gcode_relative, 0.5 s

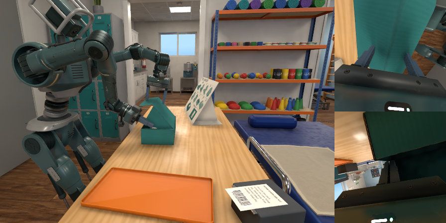R 492 -110 97, 88 -1 -48, 2 100 3, 3. L 494 15 191, -18 -1 -98, -98 -1 18, 76. Base. Camera 656 -975 386, -10 96 -25, 100 10 -1

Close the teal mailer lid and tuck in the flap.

T1 G91 G1 X0.0 Y0.0 Z0.0 A0.0 B0.0 C0.0 S4.1
T2 G91 G1 X6.5 Y0.9 Z-15.2 A0.6 B-13.1 C-0.4 S45.7
